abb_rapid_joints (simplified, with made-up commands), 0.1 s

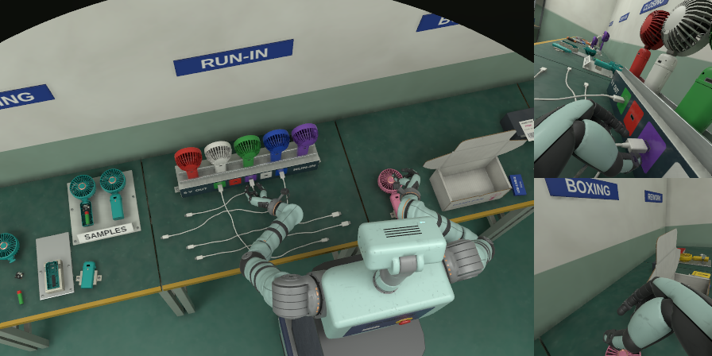R joints 8 40 -31 144 117 126 -96, 392 -248 255, 75 25 -62, 31 -95 -1, 14, tips 13 21 105, 13 58 105, 6 37 62. L joints 32 21 -60 67 114 101 -20, 540 233 51, 94 5 -34, 7 -100 5, 13, tips 11 -21 104, 13 -58 105, 6 -36 58. Torso joints 373. Base. Camera -228 397 1894, 39 -11 -91, -23 -97 2
T_ROB_R: MoveAbsJ [7.9,40.2,-31.0,143.8,117.4,125.7,-95.6], v10, fine, tool0;
T_ROB_R: g_MoveTo 13.9;
T_ROB_R: Set_thumb [12.9,21.1,104.8];
T_ROB_R: Set_index [13.1,58.2,104.9];
T_ROB_R: Set_middle [5.6,36.9,61.9];
T_ROB_L: MoveAbsJ [31.5,20.7,-60.2,66.6,114.3,101.4,-20.0], v10, fine, tool0;
T_ROB_L: g_MoveTo 13.4;
T_ROB_L: Set_thumb [11.3,-20.9,104.2];
T_ROB_L: Set_index [13.2,-57.8,105.1];
T_ROB_L: Set_middle [5.7,-36.0,58.5];
Set_torso [373.4];
Set_base [0.0,0.0,0.0];

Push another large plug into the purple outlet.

T_ROB_R: g_MoveTo 14.1;
T_ROB_R: Set_thumb [13.0,21.1,104.9];
T_ROB_R: Set_index [13.0,58.1,104.9];
T_ROB_R: Set_middle [5.5,37.2,61.1];
T_ROB_L: MoveAbsJ [30.5,20.4,-62.4,65.8,109.2,103.4,-18.7], v100, fine, tool0;
T_ROB_L: g_MoveTo 13.3;
T_ROB_L: Set_thumb [11.5,-20.7,104.2];
T_ROB_L: Set_index [13.0,-57.2,105.3];
T_ROB_L: Set_middle [4.9,-36.5,61.7];
Set_base [-0.1,0.0,0.0];
